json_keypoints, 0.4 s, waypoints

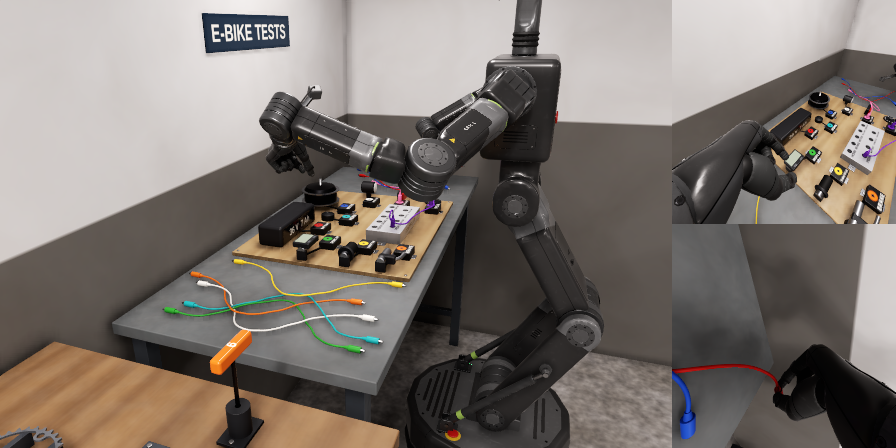R 231 -586 910, -65 -13 -75, 17 -99 2, 1, tips 14 34 124, 16 56 126, 7 45 62, -10 43 56, -22 42 50. L 438 399 1113, -29 -49 -82, -87 50 1, 10, tips 15 -29 125, 15 -64 126, 6 -44 74, -10 -40 66, -21 -39 60. Base. Camera -69 1474 1421, 35 -87 -35, -93 -36 -2
{"right": {"points": [309.5, -570.5, 999.3, 229.6, -575.2, 909.3, 233.2, -596.3, 909.8], "thumb": [14.4, 34.3, 124.3], "index": [16.1, 56.4, 125.8], "middle": [6.7, 45.3, 62.2], "ring": [-10.3, 43.0, 55.5], "little": [-22.2, 42.4, 50.2]}, "left": {"points": [473.0, 457.5, 1211.2, 425.3, 406.1, 1112.7, 451.4, 391.1, 1112.5], "thumb": [14.9, -28.9, 124.6], "index": [15.5, -64.3, 125.7], "middle": [6.1, -43.8, 74.4], "ring": [-10.0, -40.1, 66.3], "little": [-21.3, -39.2, 59.7]}, "base": [0.0, 0.0, 0.000]}

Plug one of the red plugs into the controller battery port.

{"right": {"points": [335.5, -556.1, 1096.4, 285.8, -562.1, 986.9, 291.7, -581.2, 987.2], "thumb": [17.8, 48.5, 119.9], "index": [18.4, 41.4, 120.4], "middle": [6.6, 45.3, 62.1], "ring": [-10.5, 43.2, 55.5], "little": [-22.2, 41.5, 51.2]}, "left": {"points": [472.8, 457.4, 1211.3, 426.3, 405.9, 1112.3, 451.7, 391.3, 1112.3], "index": [14.9, -64.5, 125.8], "middle": [6.0, -43.7, 73.6], "ring": [-10.1, -40.3, 65.4], "little": [-21.2, -39.2, 59.1]}}
